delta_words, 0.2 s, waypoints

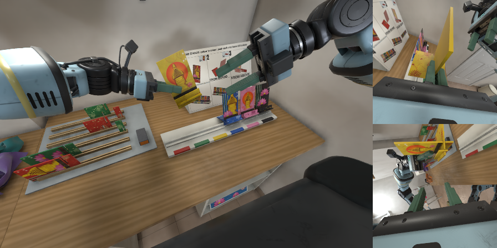R 92 164 286, -83 55 -7, 54 84 8, 48. L -28 234 363, 93 30 21, 29 -23 -93, 3. Base. Camera 510, 0 73 68, 100 0 0

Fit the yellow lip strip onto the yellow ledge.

R left 1 near 1 cw 1 L left 1 tipright 1 close 3 B489478467
